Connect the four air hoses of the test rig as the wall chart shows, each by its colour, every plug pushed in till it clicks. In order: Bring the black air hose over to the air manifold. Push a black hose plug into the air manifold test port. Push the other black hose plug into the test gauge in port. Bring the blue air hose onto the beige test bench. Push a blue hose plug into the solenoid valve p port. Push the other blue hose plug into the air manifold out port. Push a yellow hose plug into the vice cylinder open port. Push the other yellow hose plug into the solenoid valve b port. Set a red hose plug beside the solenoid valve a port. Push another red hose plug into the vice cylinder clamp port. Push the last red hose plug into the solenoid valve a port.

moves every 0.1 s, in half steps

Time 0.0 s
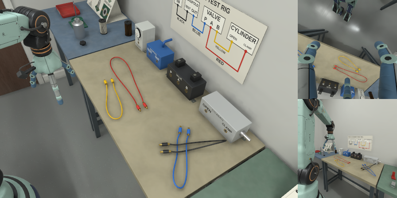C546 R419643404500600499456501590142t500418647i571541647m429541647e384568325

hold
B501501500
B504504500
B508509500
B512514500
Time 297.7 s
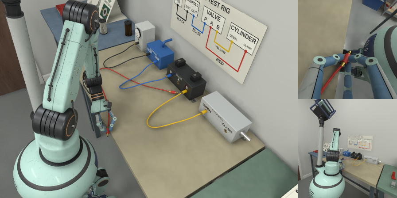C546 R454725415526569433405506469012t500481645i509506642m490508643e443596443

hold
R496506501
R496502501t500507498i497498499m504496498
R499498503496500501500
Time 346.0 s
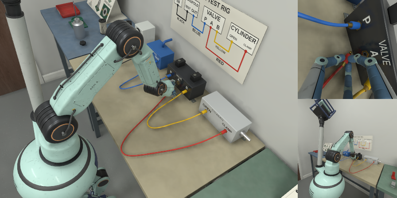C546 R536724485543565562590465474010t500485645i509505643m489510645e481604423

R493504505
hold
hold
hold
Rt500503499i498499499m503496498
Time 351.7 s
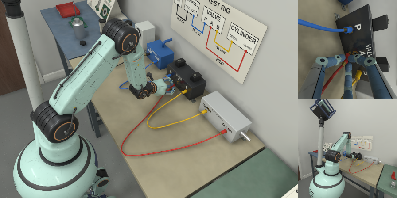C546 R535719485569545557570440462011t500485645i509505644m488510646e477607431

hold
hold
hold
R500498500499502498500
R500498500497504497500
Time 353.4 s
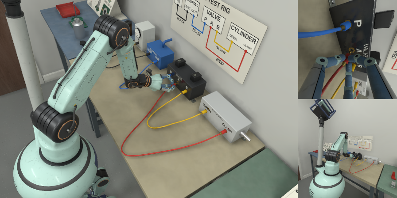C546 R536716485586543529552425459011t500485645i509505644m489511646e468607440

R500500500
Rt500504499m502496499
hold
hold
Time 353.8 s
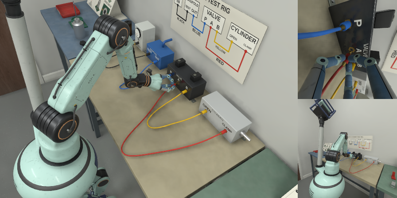C546 R536716485586542528551424459011t500486645i509505644m489511646e468608440

hold
R507500502498504501500
R515502506499508503500i499499500m504495498
R513502506
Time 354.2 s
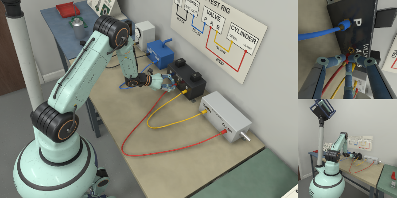C546 R537716485587543525550425458010t500486645i509505644m488512646e468608441

R510500505
R507500502
R505500502
R505500502t500505498i498499499m505495497
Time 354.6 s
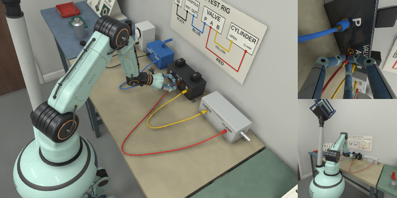C546 R538716486587544524550425457010t500486645i508504644m488511646e469609441

R506502504t500506497i497498498m507494496
R506502504t500507496i496498497m508493495
R505500502t500503499i498499499m505494497
Rt500502500i497499499m504495498
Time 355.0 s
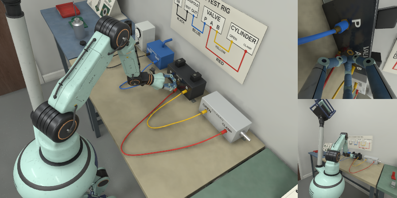C546 R540717487587544524550425457000t500491643i506503642m493506643e469609441

R501498502t500497504i503502504m497499503
Rt500499503i502501504m498500503
Rt500501502i501501503m500500503
Rt500504501i497499501m502499501
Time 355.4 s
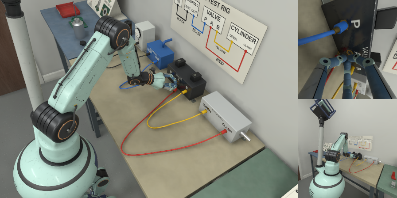C546 R540716487587544524550425457004t500490646i509505647m491505646e469609441

Rt500505500i496498500m504498500
Rt500494500i505503500m495503500
R499502498501498504500t500486499i513507499m487507499
R501502496503496509500t500485499
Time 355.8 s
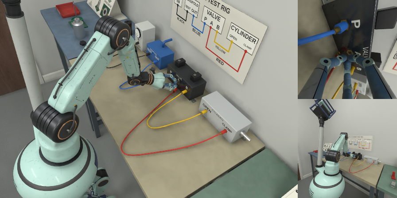C546 R540717487586544525551425457010t500486647i511506647m489507646e469609440

R502500493510492516500t500490500m491505500
R502500493514490521500
R503502490515488524500
R503504490514488527500
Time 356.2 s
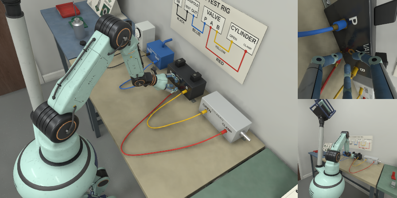C546 R540717486577554535564438455030t500476647i520511646m480511646e471604434

R506508492514488527500
R506510492515488526500
R506508494512490523500
R506506494509492520500
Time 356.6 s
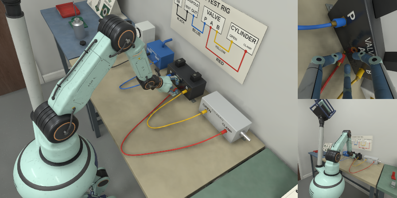C546 R540719484562563546578456455030t500476647i520511646m480511646e475601427

R505506496507494514500
R504506499505494509500
R502512499504492505500
R502518499503492501500t500501500i499500500m501500500
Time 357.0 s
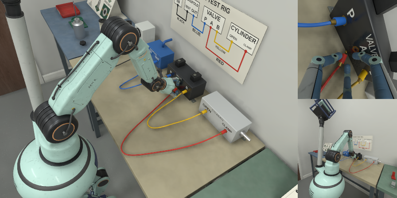C546 R541721484555566552583464457030t500476647i520511646m480511646e478602425

R502518499500490500500
R500516500500486500500t500504500i496498500m503498500
R500512500500488500500t500503499i496498499m503497499
R502508499500490500500t500503500i498498500m502498500
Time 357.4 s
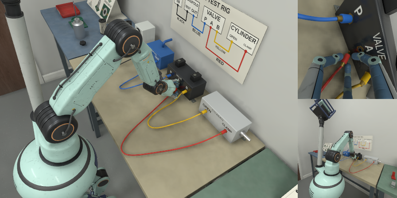C546 R540724484551566556586464464024t500480646i517510646m483511646e480604424

Rt500502500i497498499m503497499
R503506501t500504498i494496497m506496497
Rt500507497i490494495m510494495
Rt500507497
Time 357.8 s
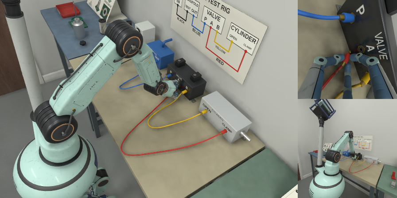C546 R540724483549566557587464466014t500484645i512506644m487509645e481604424

R503504503503498501500
hold
hold
R501502504
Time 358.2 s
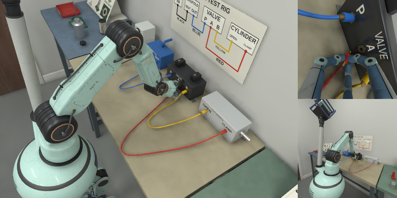C546 R540724483549566557587465466011t500485645i508505642m488509645e481604423

R499502504502496499500
R496502508502494499500
R493502511500492500500
R488500513500488500500
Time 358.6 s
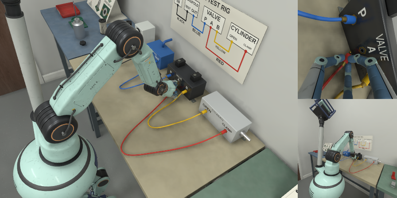C546 R539724484547566558588464469011t500485645i508505642m488510644e481604423

R484502514502486499500
R486502513502488499500
R488500508500490500500t500505498i499500500m505494497
R490500508501492502500t500503499i500500501m504495498
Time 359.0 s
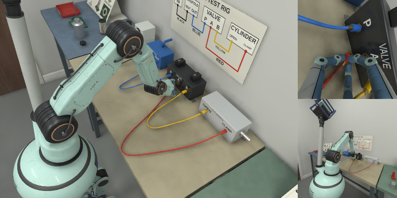C546 R536724487542565563590464476010t500485645i508504642m488510644e481604424

R495500504501496504500t500499500i504503502m499497500
R498498501501496504500t500494501i509506504m494501502
R500496500501496502500t500493502i511507504m492502502
R502496499500496500500t500493502i508505503m492502502
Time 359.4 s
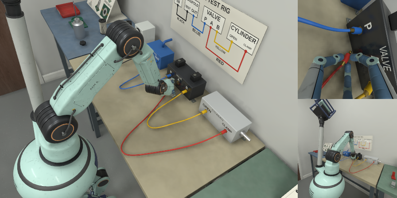C546 R535724487539566564592466479021t500480646i515509645m484510646e481604423

R502498499500494500500
R500498500500494500500t500496501
R500500500500494500500
Rt500498500
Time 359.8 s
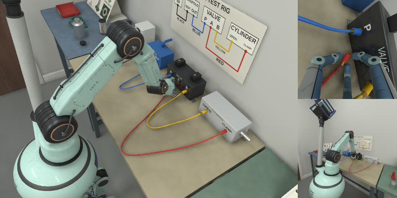C546 R535723487536566566593466483030t500476647i519511647m481511647e482604422

R500502500500498500500m497501500
hold
hold
Rt500500501
R503500501504498499500m498500501
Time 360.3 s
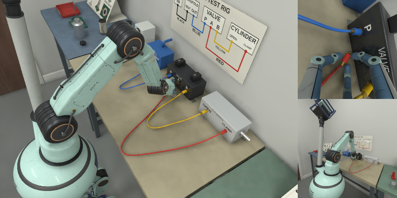C546 R535723487536566566593466484030t500476647i519511647m480512646e482604422

R503498501509492497500
R504498501511486496500t500500499
R504500499513486494500t500501499m499500501
R502504499511488494500t500503499i498499500m502499500
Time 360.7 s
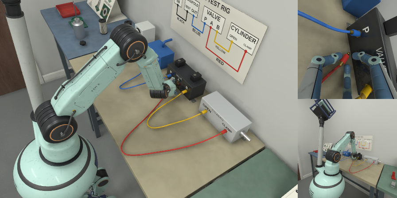C546 R536723488532559574593464488031t500476647i519511647m478512647e485607420

R500506500t500507498i494496497m507497497
R500508500i493496497m506496497
R498508501t500505498i494496497m506496497
Rt500503499m503498499
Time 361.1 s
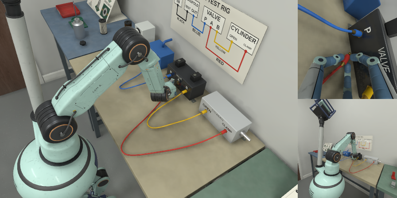C546 R536724488531557576593463490017t500483645i513508644m486509644e487608420

R500502500
Rm500499500
Rt500500501i502501502m498499501
R501502502
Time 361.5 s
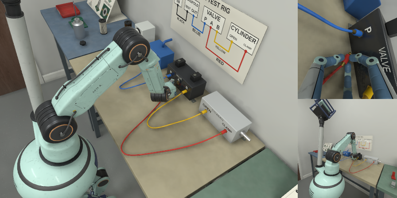C546 R536724487531557576593463490015t500483645i512507644m486509644e487609420

Ri501501501
Rt500501500i499500500m499498500
Rt500502499m500498500
Ri498499499m501497499
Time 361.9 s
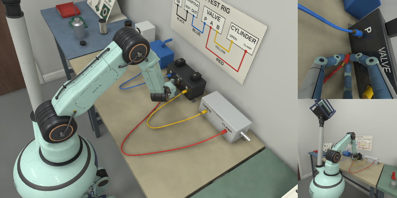C546 R536724488531557576593463490016t500483646i513508645m486510645e487609420

Rt500503499i498498499m502497499
Ri497498499m502496499
Rt500503499
Rt500503499m502496499
Rt500504499
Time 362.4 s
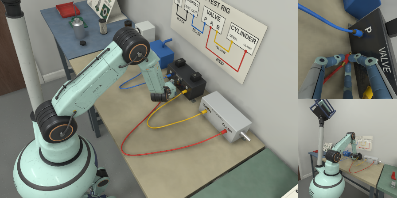C546 R536724488531557576593463490012t500484645i510505644m487509645e487609420

R500498500i499500500
R500494500m502495499
R500492500499502498500t500503499m502496499
R499492498498504494500t500501500i502501501m500497500
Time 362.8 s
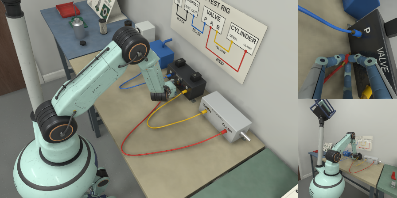C546 R536723488531557576592463490012t500485646i509505644m486509645e486608420

R497490499497508491500m501497499
R497488499494512487500t500502499
R497488499493514486500t500503499m502497499
R497490499493514486500
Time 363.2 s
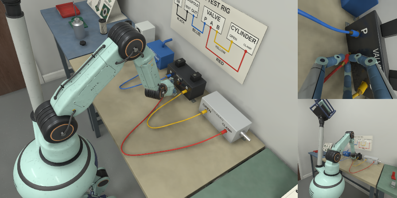C546 R536721487542557571588454484014t500484646i511506645m486509645e483605422

R497492499493514486500
R499492498493514486500
R497494497493512486500
R497494499493514486500
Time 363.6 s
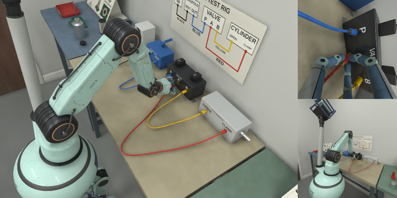C546 R536719486555555563580444479014t500484646i511506645m486509646e479603425

R497496499493514486500
R497498499493512486500
R499498498494510489500
R500498500498506494500
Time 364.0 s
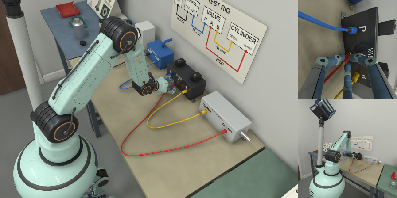C546 R536718486565552555572435475014t500484646i511506645m486509646e476603429

Ri499500500m503498499
R500500500499502498500
hold
hold
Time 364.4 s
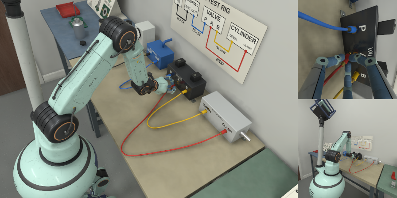C546 R536718486567551554571434475013t500484646i510506645m486510646e475604430

hold
R498500501498502501500
R498498501497504499500
R499496503496510495500
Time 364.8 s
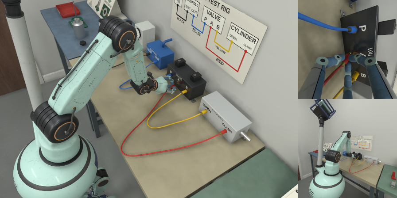C546 R536718486567552552571434474013t500484646i510506645m486510646e475603430

R501496502494514496500
R499496504492514496500
R499496503492514496500i500499500m503496498
R499496503492516494500
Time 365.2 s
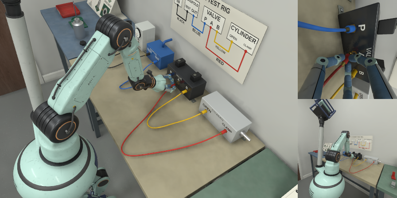C546 R536717486574552542565430471013t500484646i510506645m486510646e471603433

R499496503492516494500
R499496504492516496500
R499496504492516496500
R499496504492516494500
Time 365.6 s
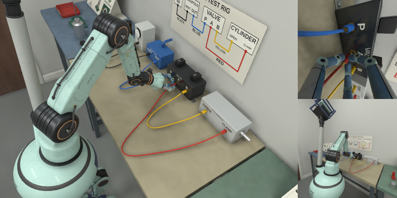C546 R536716486580551531560426468013t500484646i510505645m487510646e468604437

R499498503492514494500
R501498504492514496500
R501498504492514496500
R499498503494512496500
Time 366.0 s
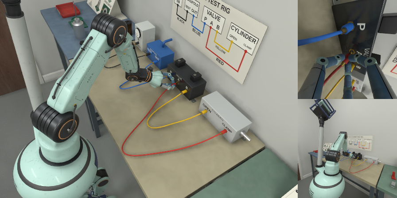C546 R536716487585550518553422467013t500484646i510505645m487510646e466606441

hold
R500500500497502499500
hold
hold
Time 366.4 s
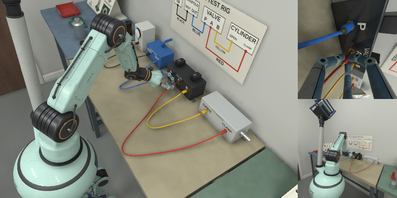C546 R536716487586549515551420467013t500484646i510505645m487510646e465607442

hold
hold
hold
hold
